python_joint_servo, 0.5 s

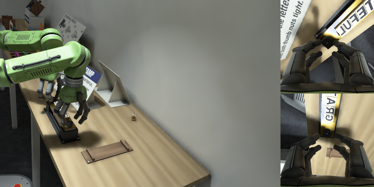R joints -10 -19 41 87 126 140 106, 420 -139 90, 0 0 -100, 86 51 0, 37, tips 18 -26 147, 18 26 147, -18 26 146, -18 -26 147. L joints -29 -36 45 96 132 132 -132, 316 68 72, 0 0 -100, -38 -92 0, 29, tips 18 23 146, 18 -23 146, -18 -22 147, -18 22 147. Torso joints 792. Base. Camera 442 -907 600, 25 87 -43, 97 -19 18
right.servo_j([-0.172, -0.325, 0.712, 1.514, 2.202, 2.438, 1.844])
right.gripper.move(0.037)
right.move_thumb(0.018, -0.026, 0.147)
right.move_index(0.018, 0.026, 0.147)
right.move_middle(-0.018, 0.026, 0.146)
right.move_ring(-0.018, -0.026, 0.147)
left.servo_j([-0.501, -0.620, 0.779, 1.668, 2.297, 2.309, -2.310])
left.gripper.move(0.029)
left.move_thumb(0.018, 0.023, 0.146)
left.move_index(0.018, -0.023, 0.146)
left.move_middle(-0.018, -0.022, 0.147)
left.move_ring(-0.018, 0.022, 0.147)
torso.move(0.792)
base.move(0.000, 0.000, 0.000)

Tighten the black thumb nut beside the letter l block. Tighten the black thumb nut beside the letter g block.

right.gripper.move(0.036)
right.move_thumb(0.018, -0.027, 0.147)
right.move_index(0.018, 0.027, 0.147)
right.move_ring(-0.018, -0.025, 0.147)
left.gripper.move(0.027)
left.move_thumb(0.018, 0.022, 0.146)
left.move_index(0.018, -0.022, 0.146)
left.move_middle(-0.018, -0.013, 0.147)
left.move_ring(-0.018, 0.013, 0.147)
